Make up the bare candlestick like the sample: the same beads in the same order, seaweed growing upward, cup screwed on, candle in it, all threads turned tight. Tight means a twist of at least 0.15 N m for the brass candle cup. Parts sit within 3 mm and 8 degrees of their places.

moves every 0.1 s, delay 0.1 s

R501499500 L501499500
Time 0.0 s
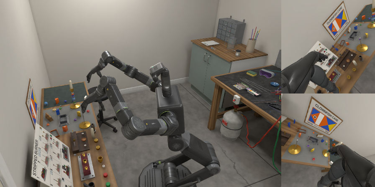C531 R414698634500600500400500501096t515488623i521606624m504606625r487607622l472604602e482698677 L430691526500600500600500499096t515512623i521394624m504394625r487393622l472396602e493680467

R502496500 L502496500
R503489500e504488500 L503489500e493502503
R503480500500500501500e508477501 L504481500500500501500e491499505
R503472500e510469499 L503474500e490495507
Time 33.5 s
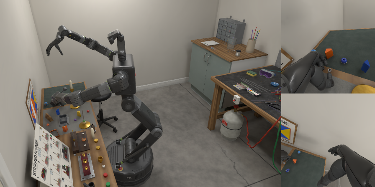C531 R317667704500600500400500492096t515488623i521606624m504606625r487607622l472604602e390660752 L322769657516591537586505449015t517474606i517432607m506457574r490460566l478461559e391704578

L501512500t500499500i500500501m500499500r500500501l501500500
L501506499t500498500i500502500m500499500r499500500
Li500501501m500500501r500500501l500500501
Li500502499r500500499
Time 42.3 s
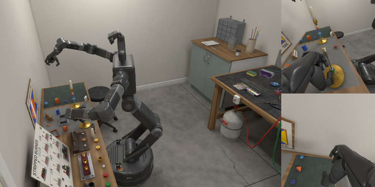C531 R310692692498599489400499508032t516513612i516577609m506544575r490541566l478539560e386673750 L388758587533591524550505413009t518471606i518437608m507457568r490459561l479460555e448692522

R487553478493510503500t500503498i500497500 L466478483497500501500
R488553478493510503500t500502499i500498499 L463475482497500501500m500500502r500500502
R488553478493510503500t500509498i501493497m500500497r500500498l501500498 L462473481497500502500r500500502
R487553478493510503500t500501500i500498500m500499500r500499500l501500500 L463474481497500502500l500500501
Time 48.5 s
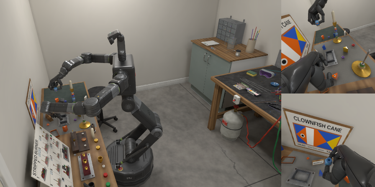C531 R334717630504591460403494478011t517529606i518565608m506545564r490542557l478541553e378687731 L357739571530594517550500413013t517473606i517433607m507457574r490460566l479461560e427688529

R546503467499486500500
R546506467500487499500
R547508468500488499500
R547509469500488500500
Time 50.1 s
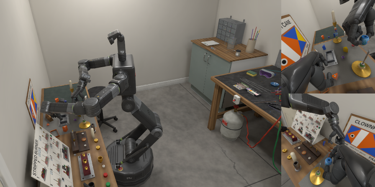C531 R387728593522591466423495436011t517529606i518565608m506545564r490542557l478541553e377693703 L357739571530594517550500413013t517473606i517433607m507457574r490460566l479461560e427688529

hold
R507500495
R512501489
R514502487
R510503491
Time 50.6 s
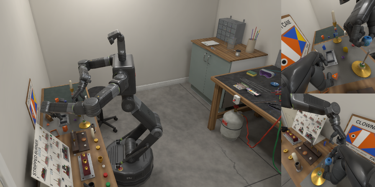C531 R389729591522591465423495436011t517529606i518565608m506545564r490542557l478541553e377694700 L357739571530594517550500413013t517473606i517433607m507457574r490460566l479461560e427688529

R505505496
R502507500
R501508502
R501510502
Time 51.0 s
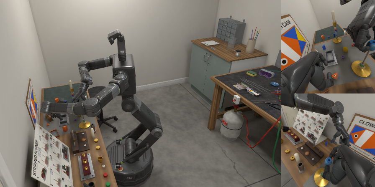C531 R391731588522591466423495436011t517529606i518565608m506545564r490542557l478541553e378695698 L357739571530594517550500413013t517473606i517433607m507457574r490460566l479461560e427688529

R501517501
R501525501
R501533501e505523500
R501535501e506525500
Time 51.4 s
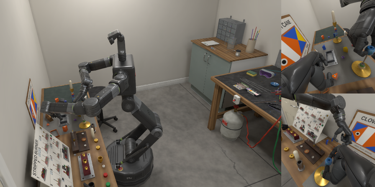C531 R391738588522591466423495436011t517529606i518565608m506545564r490542557l478541553e378699698 L357739571530594517550500413013t517473606i517433607m507457574r490460566l479461560e427688529

R501534501
R501529501
R501523501e506518500
R501516502e506517500
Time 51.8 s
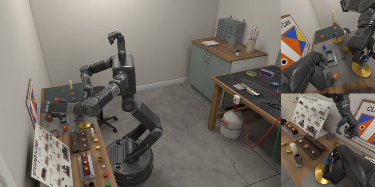C531 R391751588522591466423495436011t517529606i518565608m506545564r490542557l478541553e381708698 L357739571530594517550500413013t517473606i517433607m507457574r490460566l479461560e427688529

R501508502e504512500
hold
hold
hold
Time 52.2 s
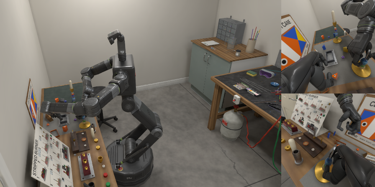C531 R391756588522591466423495436011t517529606i518565608m506545564r490542557l478541553e382712699 L357739571530594517550500413013t517473606i517433607m507457574r490460566l479461560e427688529

hold
R501499501500499500500t500501500i500499500
Rt500499500i500501500
R500498502500500500500t500498500i500501500
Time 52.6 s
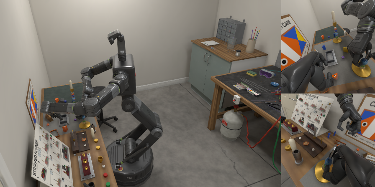C531 R391756588522591466423495436011t517529606i517565608m506545564r490542557l478541553e382712699 L357739571530594517550500413013t517473606i517433607m507457574r490460566l479461560e427688529

R494495509t500498500i500502499
R488490516t500497500
R482482524t499494500i499506500m500500502r500500501l500500501
R481475528m500499505r500498503
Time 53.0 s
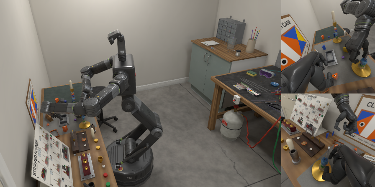C531 R387753593522591466423495436017t517524606i517569607m506545564r490542558l478541553e380709704 L357739571530594517550500413013t517473606i517433607m507457574r490460566l479461560e427688529

R479466532501500500500m500500506r500499506l501497503
R479460534m500500506r500499505l501498504
R478456534502500500500m500499505r500500504
R478457533l500500502
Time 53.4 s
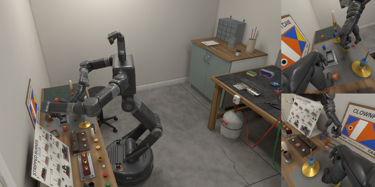C531 R380741604522592466423495436022t516521606i517572608m506544571r490540563l479539556e378702714 L357739571530594517550500413013t517473606i517433607m507457574r490460566l479461560e427688529

R477456532502500500500r500500502l500500502
R477456532m500500501
R476456533502500500500l500500502
R476457533502500500500
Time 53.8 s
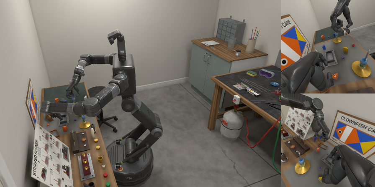C531 R371724617522592468423496436022t516521606i517572608m506543574r490540566l479539559e377689726 L357739571530594517550500413013t517473606i517433607m507457574r490460566l479461560e427688529

R476457533502500500500
R476456533502500500500
R476458534502500500500
R477458535502500500500
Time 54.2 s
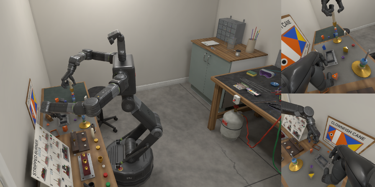C531 R361707630522593471423498436022t516521606i517572608m506543574r490540566l478539560e379680736 L357739571530594517550500413013t517473606i517433607m507457574r490460566l479461560e427688529

R479461536502500500500
R481464535
R485472529501500500500
R490479521
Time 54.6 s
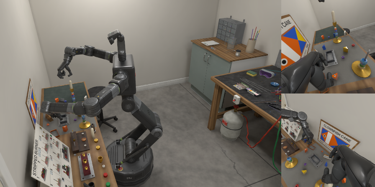C531 R353693643522594473423499436022t516521606i517572608m506543574r490540566l478539560e382673743 L357739571530594517550500413013t517473606i517433607m507457574r490460566l479461560e427688529

R496489511
R499495505
hold
hold
B499496504
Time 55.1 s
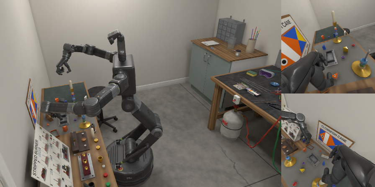C531 R351689647522594473423500436022t516521606i517572608m506543574r490540566l478539560e384672746 L357739571530594517550500413013t517473606i517433607m507457574r490460566l479461560e427688529

B498486514
B496471528
B494457541
B493447550
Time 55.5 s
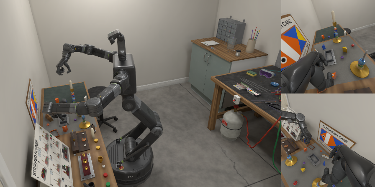C531 R351689646523594475426500433022t516521606i517572608m506543574r490540566l478539560e381672749 L360740571529594519553500415013t517473606i517433607m507457574r490460566l479461560e433688534

B493443553
B493444552
B493452546
B495462537
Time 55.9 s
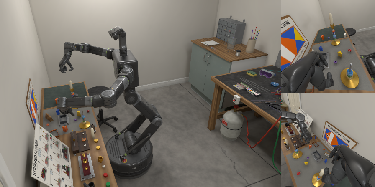C531 R355689656527594477436499423022t516521606i517572608m506543574r490540566l478539560e368672758 L375739582526594522565500424013t517473606i517433607m507457574r490460566l479461560e452688554

B497477523
hold
hold
hold
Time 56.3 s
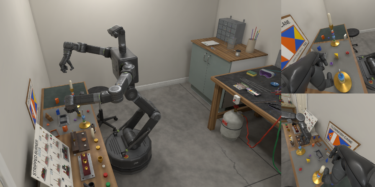C531 R355689658528594480442500418022t516521606i517572608m506543574r490540566l478539560e361672761 L381739586524594524571500429013t517473606i517433607m507457574r490460566l479461560e461688564

hold
hold
hold
hold
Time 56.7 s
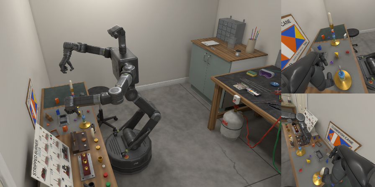C531 R356689657528594480442500418022t516521606i517572608m506543574r490540566l478539560e362672761 L381739585524594524571500429013t517473606i517433607m507457574r490460566l479461560e461688564

hold
hold
hold
hold
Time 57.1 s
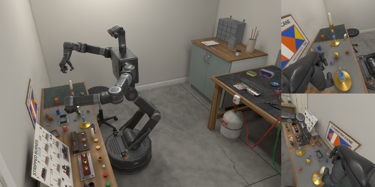C531 R356689657528594480442500418022t516521606i517572608m506543574r490540566l478539560e361672761 L381739585524594524571500429013t517473606i517433607m507457574r490460566l479461560e461688564

Li500500501
Lt501504506i499495508
Lt501515515i498481516
Lt500529517i498469515
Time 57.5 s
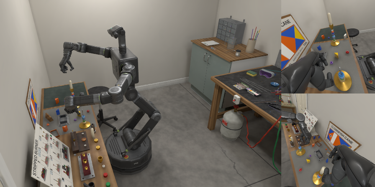C531 R356689657528594480442500418022t516521606i517572608m506543574r490540566l478539560e361672761 L381739585524594524571500429015t517474608i517432610m507457574r490460566l479461560e461688564

Lt500532510i499470506
Lt498522502
Lt497511498i500493498
hold
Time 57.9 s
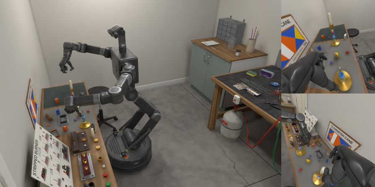C531 R356689657528594480442500418022t516521606i517572608m506543574r490540566l478539560e361672761 L381739585524594524571500429066t517508624i515397624m507457574r490460566l479461560e461688564

hold
hold
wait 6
L505500491500497500500t500491501i500511502
L510501479500493500500t500485501i500517502
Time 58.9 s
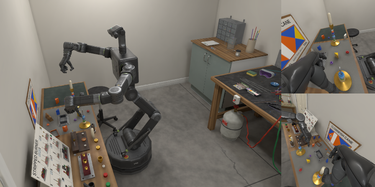C531 R356689657528594480442500418022t516521606i517572608m506543574r490540566l478539560e361672761 L381739585524594524571500429071t515512623i515395623m507457574r490460566l479461560e461688564

L517502464500488500500t500484501i500517501
L521502455500484501500t500487500i500513500
L524503450500481501500t500487500i500513500
L525503450500480501500t500486500i500513500
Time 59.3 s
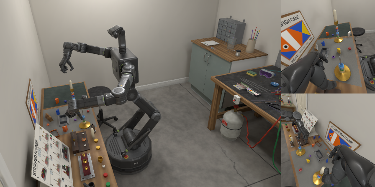C531 R356689657528594480442500418022t516521606i517572608m506543574r490540566l478539560e361672761 L387741570519594528582500443041t515493624i515416625m507457574r490460566l479461560e471689562

L524502454499480500500t500488500i500512500e526496498
L523502457499480500500t500490500i500510500e525495499
L521501462500480501500t500492500i500504500
L520502465500480501500t500502500
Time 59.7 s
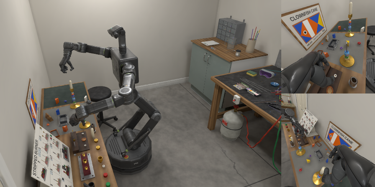C531 R356689657528594480442500418022t516521606i517572608m506543574r490540566l478539560e361672761 L395742554512594532593501464021t515479624i515429625m507457574r490460566l479461560e479688561

L517503467499480501500t501497499i501507499m500500498r500500498l500500499
L515504469499480500500t500497500i500502500m499500500r500499500l500499500
L513504471499480500500i500502500m499500500l500500499
L511504474500480500500t500500501i500498501r500500501l500500501
